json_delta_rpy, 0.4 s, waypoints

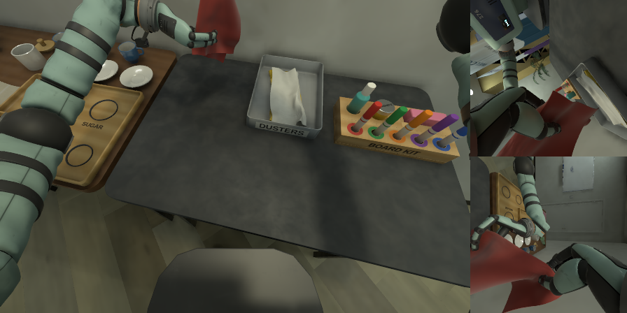R 677 38 375, 62 18 -76, -16 98 11, 0, tips 14 37 103, 18 47 104, 3 49 104. L 635 56 215, 52 -78 -35, 83 56 0, 1, tips 12 -29 105, 18 -45 106, 4 -41 106. Base. Head 0 49. Camera 183 1 468, 48 0 -88, 0 -100 0

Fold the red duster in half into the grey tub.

{"right": {"position": {"x": 0.1, "y": 0.4, "z": 0.1}, "rotation": {"roll": -0.1, "pitch": 0.1, "yaw": -0.2}, "thumb": {"thumb_x": 0.8, "thumb_y": 9.8, "thumb_z": -4.0}, "index": {"index_x": -0.5, "index_y": -7.8, "index_z": -3.1}, "middle": {"middle_x": 0.5, "middle_y": -2.9, "middle_z": -0.9}}, "left": {"position": {"x": -0.6, "y": 0.5, "z": -0.3}, "grip": 0.00, "thumb": {"thumb_x": 1.4, "thumb_y": -13.9, "thumb_z": -4.2}, "index": {"index_x": -1.0, "index_y": 9.5, "index_z": -3.2}, "middle": {"middle_x": -0.1, "middle_y": 5.9, "middle_z": -2.7}}, "base": {"forward": -0.1, "left": 0.2, "turn_left": 0.0}, "head": {"pan": 0.9, "tilt": 0.4}}
